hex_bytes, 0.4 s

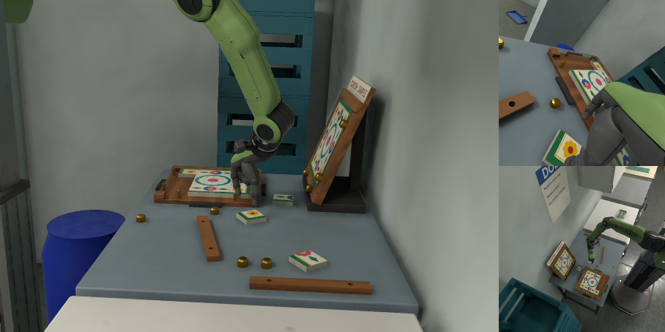R 6 386 1106, 8 99 8, -51 -3 86, 42, tips 15 8 124, 15 85 126, 6 43 74, -10 41 66. Base. Camera 1283, 1 27 96, 100 -3 0

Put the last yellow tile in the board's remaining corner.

82D78E7E97E37C47B6907800800800800800800800800800800800800800800800
